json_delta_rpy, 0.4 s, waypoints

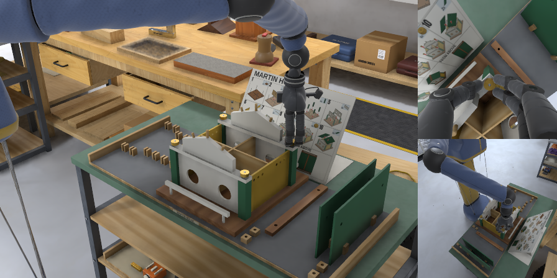R 870 -453 197, 0 -1 -100, -68 -73 0, 20, tips 0 -20 175, 15 21 177, -15 22 178. Base. Camera -241 -1313 968, 58 65 -49, 73 -68 -3

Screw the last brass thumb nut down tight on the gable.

{"arm": {"position": {"x": 0.0, "y": 0.6, "z": -0.5}, "rotation": {"roll": 0.1, "pitch": 0.2, "yaw": 13.1}, "grip": 0.10, "thumb": {"thumb_x": 0.0, "thumb_y": 3.9, "thumb_z": -0.7}, "index": {"index_x": 0.0, "index_y": -2.9, "index_z": -0.3}, "middle": {"middle_x": 0.0, "middle_y": -5.3, "middle_z": -1.0}}, "base": {"forward": 0.0, "left": -0.1, "turn_left": 0.0}}
